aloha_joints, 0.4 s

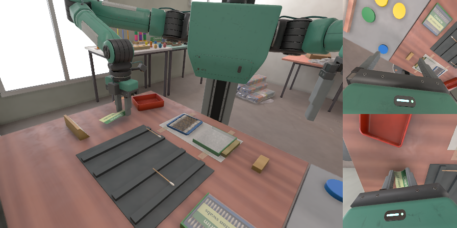R joints 106 63 -119 127 -93 74 -105, 450 -293 29, 0 0 -100, 22 98 0, 34. L joints 103 47 -89 97 100 -99 51, 597 257 213, 0 0 -100, 0 -100 0, 110. Torso joints 514. Camera 946 56 351, -83 -28 -49, -35 94 6
[1.806, 0.821, -1.562, 1.698, 1.752, -1.728, 0.892, 1.00, 1.854, 1.097, -2.074, 2.208, -1.618, 1.293, -1.837, 0.31, 0.514]

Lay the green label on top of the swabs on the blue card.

[1.806, 0.821, -1.562, 1.698, 1.752, -1.728, 0.892, 1.00, 1.873, 1.098, -2.057, 2.215, -1.593, 1.317, -1.836, 0.30, 0.514]
